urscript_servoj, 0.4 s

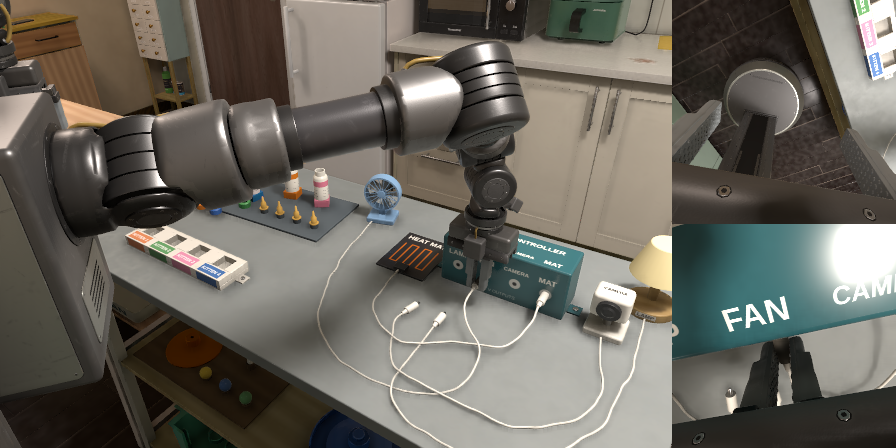R joints 42 103 -81 82 -53 15 -53, 193 -764 54, 0 1 -100, -79 -61 0, 12. L joints 140 -6 -105 103 -56 44 -155, 383 -54 366, 0 0 -100, 0 -100 0, 110. Torso joints 737. Base. Camera -495 -328 665, 83 -21 -52, -27 -96 -5
servoj([0.7353, 1.7948, -1.4208, 1.4315, -0.9243, 0.2593, -0.9215]) # right
rq_move(227) # right
servoj([2.4440, -0.1055, -1.8363, 1.7899, -0.9752, 0.7627, -2.6967]) # left
rq_move(0) # left
set_torso([0.737])
set_base([0.000, 0.000, 0.0000])

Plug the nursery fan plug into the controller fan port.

servoj([0.7137, 1.7328, -1.3511, 1.3001, -1.0013, 0.2860, -0.9938]) # right
rq_move(255) # right
servoj([2.4441, -0.1088, -1.8371, 1.7859, -0.9755, 0.7643, -2.6978]) # left
set_base([0.000, 0.000, -0.0002])
